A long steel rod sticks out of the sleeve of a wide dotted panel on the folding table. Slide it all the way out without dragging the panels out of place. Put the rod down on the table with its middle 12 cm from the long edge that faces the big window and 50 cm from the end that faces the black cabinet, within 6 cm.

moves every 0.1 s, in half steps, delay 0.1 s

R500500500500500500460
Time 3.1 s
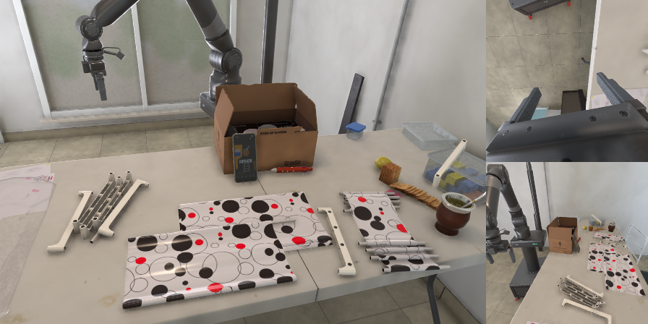C531 R375613554500600500547500412110e445506607

R510500490500500500460
R526502474500500500460
R547502452
R561504435500502500460
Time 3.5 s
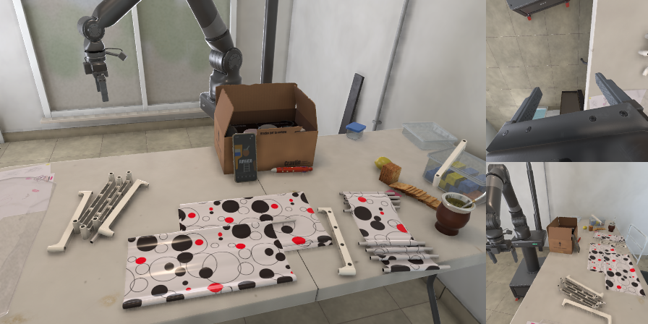C531 R380613548500600500547500412096e447506605

R572506426498502499460
R576508424498504499460
R579508424498504499460
R580510422498504499460
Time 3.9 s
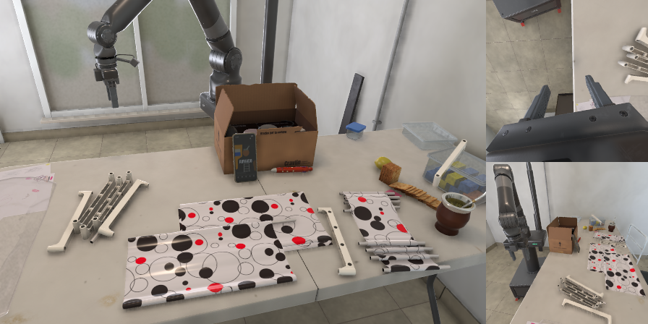C531 R394614535501600499545499411068e451506602

R581510425497504500460
R580510427497506500500
R581510428497506498500
R583512429497506498500
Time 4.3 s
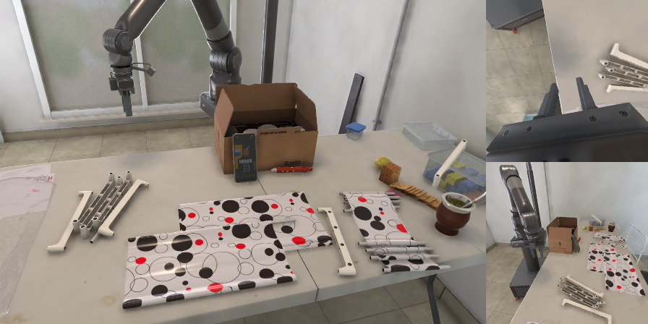C531 R411617519501600498542498409032e455507595

R585514430497508498500
R585514430497508500500
R585514430497508500500
R588514433497506498500
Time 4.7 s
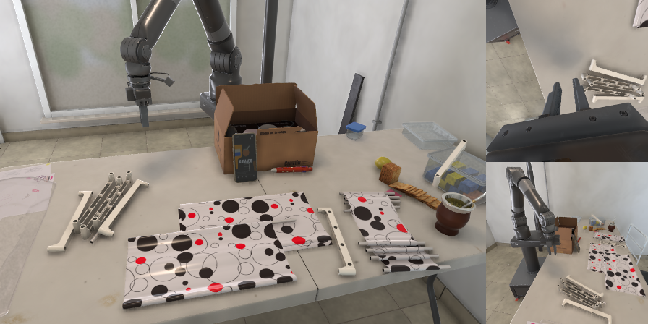C531 R429619504501600496537496407024e460510588

R585516436497506498500
R587516437496508499500
R587518437496508499500
R587518437497508498500
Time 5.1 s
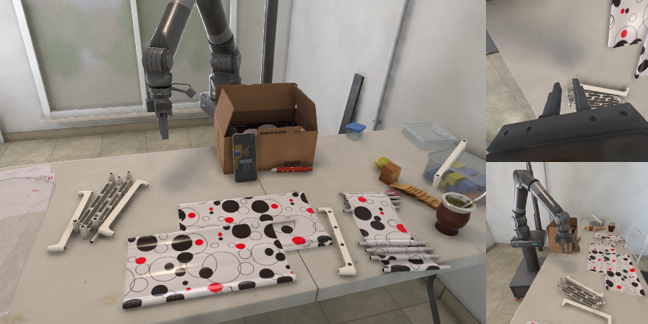C531 R447623490502600494532494405024e466513579

R589520438497506498500
R590520439497506500500
R591520442497506500500
R591520442497506498500
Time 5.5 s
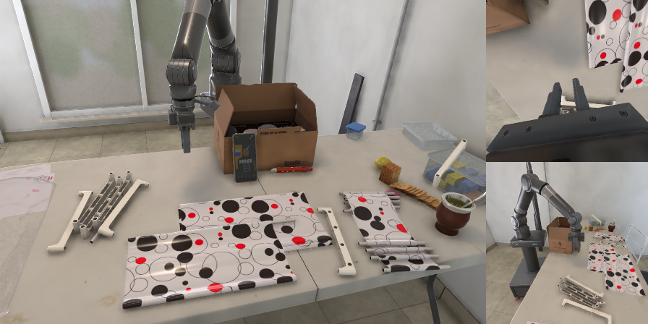C531 R466627477502600492527492404024e473519570

R591522442497506498500
R592524443
R593524446497502500500
R592524448497502500500
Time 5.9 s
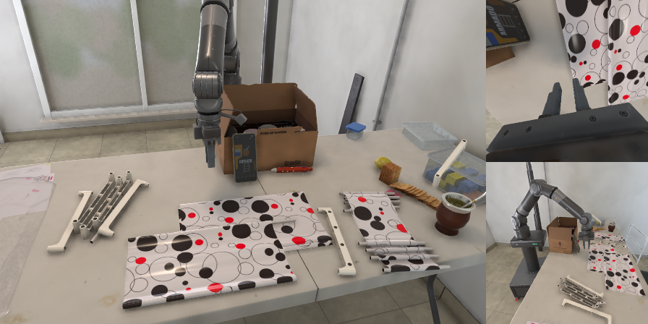C531 R488633464502600491524490403024e485529559

R593524449498502499500
R592528450
R594528452
R594530452
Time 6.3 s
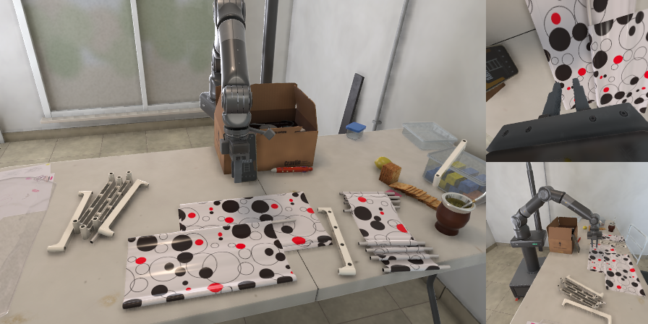C531 R505638455503599490523490403024e492538553

R591532455
R588534460
R576530466
R555524475
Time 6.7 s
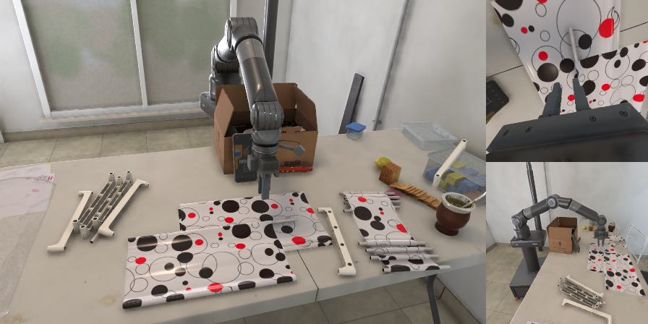C531 R524644446503600490523490403024e502553545

R530514485
R512506494
hold
hold
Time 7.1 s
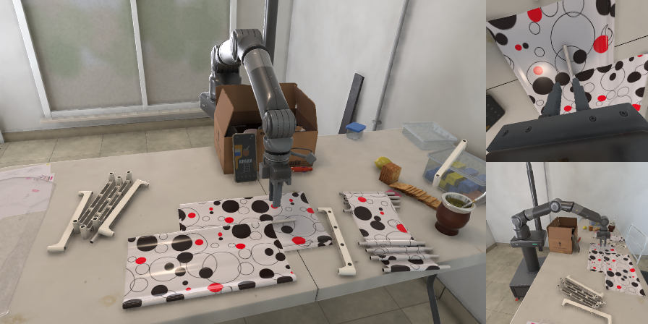C531 R530647443503599490523490403024e507561543

hold
hold
R509518494497502500500
R517538487496502499500
R518550486496500499500
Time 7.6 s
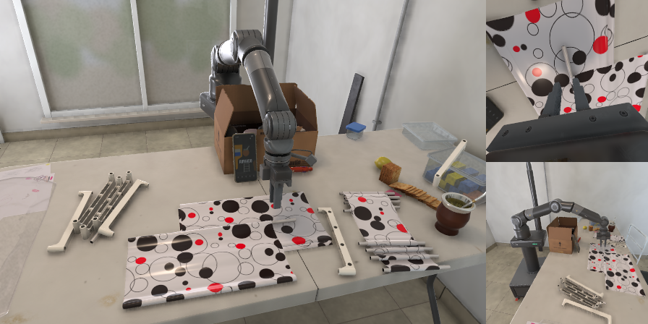C531 R531651442503599489522488403024e508564542

R512548487496500499500
R509540491
R503530495
R502518497
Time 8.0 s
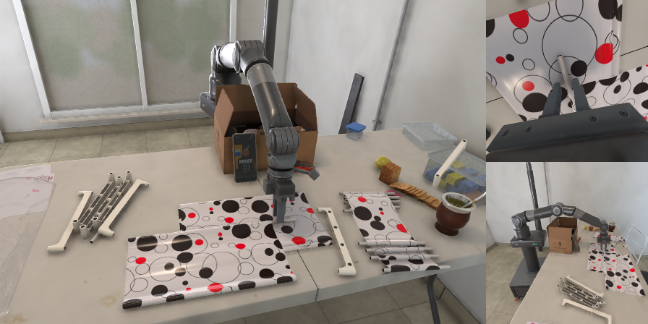C531 R533659440503599487522486403024e509569541

R501514498
R500506500
R500502500
hold
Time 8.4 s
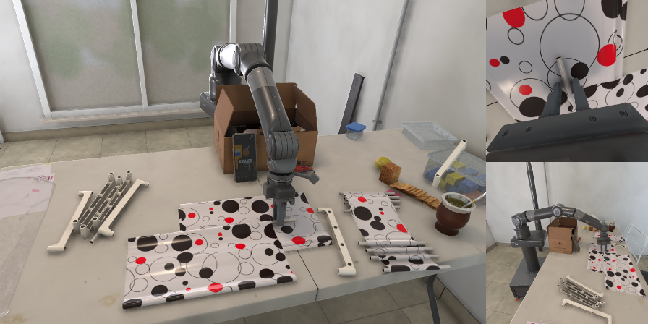C531 R533662439503599487522486403024e509572540

hold
hold
R500502500
R500504500
R500500500
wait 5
R500500500500500500476
R500502500
hold
R500504500
hold
hold
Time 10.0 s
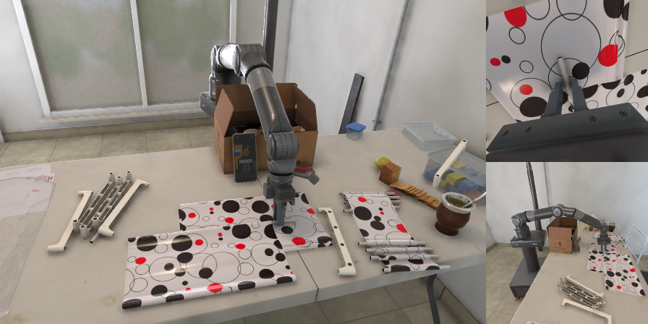C531 R533662439503599487522487403010e509572540

hold
hold
hold
R512496504497498498500
R530490507495498497500
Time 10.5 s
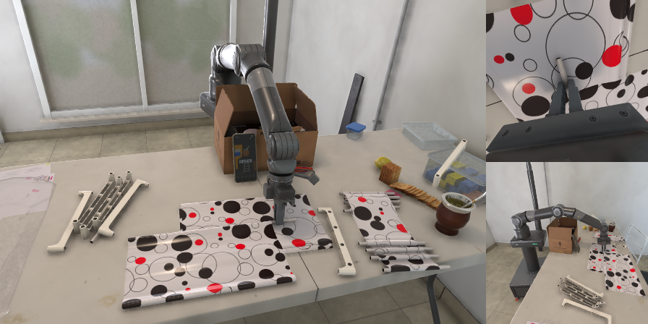C531 R533662439503599487522486403008e509572540

R551484512494500495500
R566482515492500494500
R580478518490500493500
R586478520490500493500
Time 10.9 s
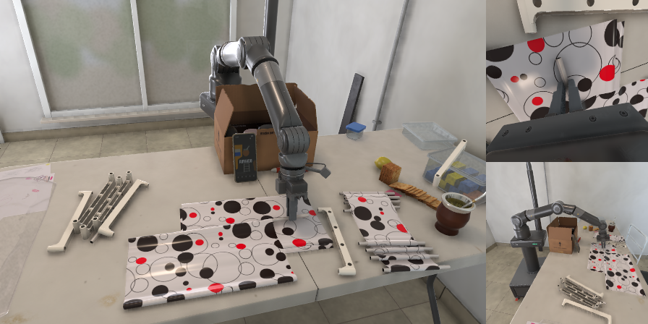C531 R545659442507598481522480404008e513567542

R591482521489500495500
R591484521489500495500
R592486522489500495500
R591486521489500495500
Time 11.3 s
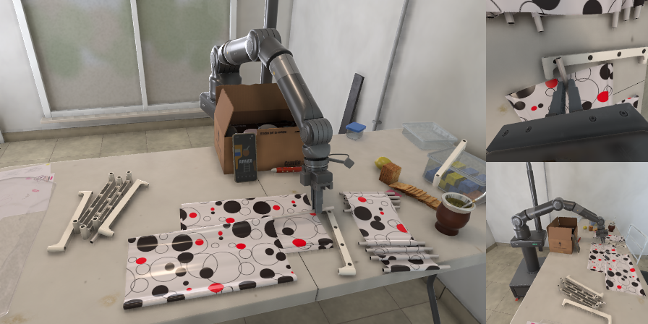C531 R564655446511596474520472406008e521561547

R591488521489500495500
R589486520489500495500
R591486521487502493500
R592488522487502493500
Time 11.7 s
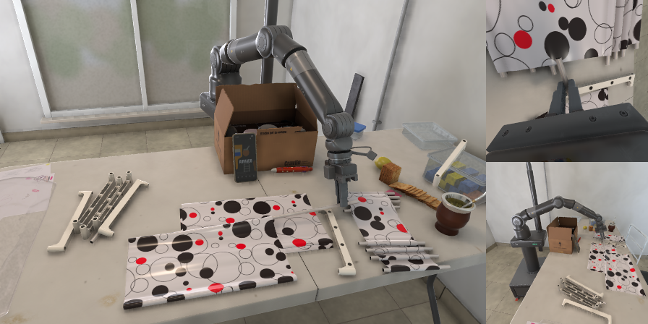C531 R586652451516592465518463409008e533559554

R592488522489500495500
R591488521489500495500
R591488521489500495500
R590490523489502495500
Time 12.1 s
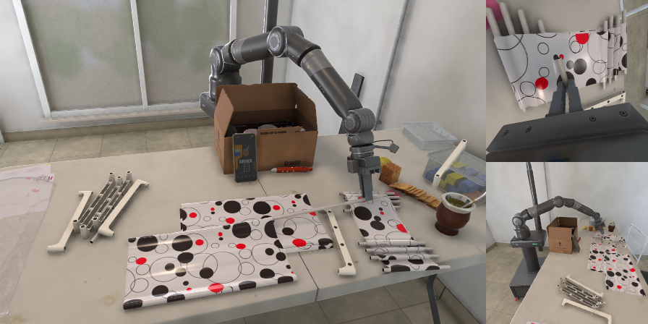C531 R603650455519589459516456412008e541560558

R588492521488502496500
R584492521488500496500
R570494516491500496500
R551494512
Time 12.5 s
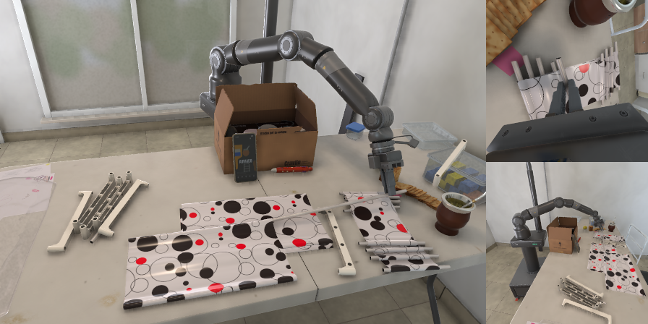C531 R622649460521585451514448416008e553566565

R527496507497500498500
R509498501
hold
hold
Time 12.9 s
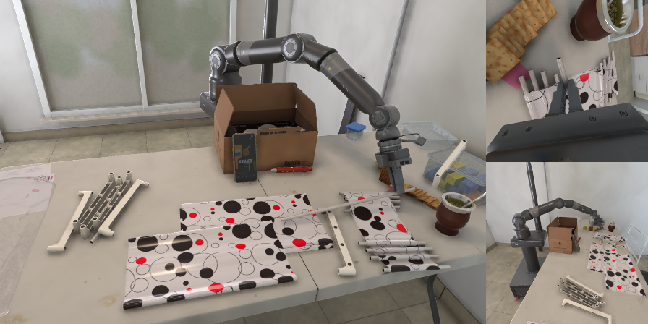C531 R626648461522584450513447416008e555567566

R489480502
R474460501502500501500
R444452499
R415460498503500502500
